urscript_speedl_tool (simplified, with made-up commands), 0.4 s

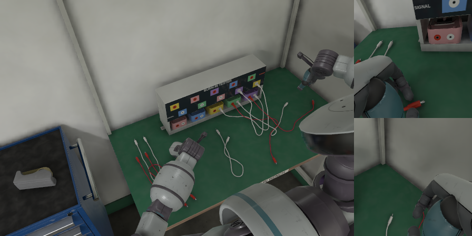R 520 977 1078, -33 94 8, 68 18 71, 6, tips 24 39 134, 26 78 135, 9 54 93. L -51 1188 850, 24 95 19, 83 -10 -55, 7, tips 24 -38 134, 26 -77 135, 8 -54 93. Base. Camera 1190, -6 73 68, 100 8 0

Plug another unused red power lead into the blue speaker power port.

right: speedl(in_tool([0.000, 0.000, 0.000, 0.00, 0.00, 0.00]), a=5)
right: rq_move(240)
right: set_thumb([0.000, 0.000, 0.000])
right: set_index([0.000, 0.000, 0.000])
right: set_middle([0.000, 0.000, 0.000])
left: speedl(in_tool([-0.002, -0.001, 0.006, 0.00, 0.00, 0.00]), a=5)
left: rq_move(239)
left: set_thumb([0.000, 0.000, 0.000])
left: set_index([0.000, 0.000, 0.000])
left: set_middle([0.000, 0.000, 0.000])
set_base([0.000, 0.000, 0.000])
